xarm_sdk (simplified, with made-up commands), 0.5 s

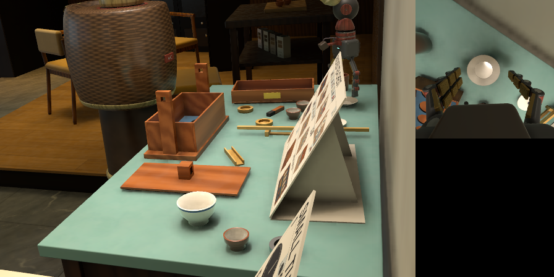R 785 178 833, 0 1 -100, 64 -77 0, 116. Base. Camera 1074 -1478 1313, -42 84 -35, 90 42 -9
arm.set_servo_cartesian([784.7, 177.8, 833.4, -179.8, -0.5, 39.8])
arm.set_gripper_position(750)
base.move(0.0, 0.0, 0.0)

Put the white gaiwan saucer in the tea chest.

arm.set_servo_cartesian([780.1, 178.4, 801.6, -179.9, -0.6, 39.8])
base.move(0.0, 0.2, 0.0)
